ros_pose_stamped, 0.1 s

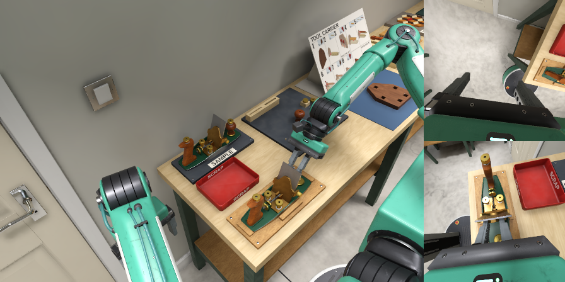R 427 25 118, 4 59 -81, 100 -6 0, 23. L 463 528 260, 0 0 -100, 0 -100 0, 110. Base. Camera 90 627 894, 56 -46 -69, -69 -72 -9
right_pose: {position: {x: 0.4268, y: 0.0248, z: 0.1178}, orientation: {x: -0.693, y: -0.651, z: -0.228, w: 0.212}}
right_gripper: {position: 0.0226}
left_pose: {position: {x: 0.4632, y: 0.5277, z: 0.2599}, orientation: {x: 1.000, y: 0.000, z: -0.001, w: 0.001}}
left_gripper: {position: 0.1100}
base: {forward: 0.0000, left: 0.0000, turn_left: 0.000}

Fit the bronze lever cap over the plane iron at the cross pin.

right_pose: {position: {x: 0.4268, y: 0.0264, z: 0.1058}, orientation: {x: -0.692, y: -0.650, z: -0.229, w: 0.213}}
right_gripper: {position: 0.0000}
left_pose: {position: {x: 0.4630, y: 0.5275, z: 0.2600}, orientation: {x: 1.000, y: 0.000, z: -0.001, w: 0.000}}
base: {forward: -0.0001, left: -0.0002, turn_left: 0.000}
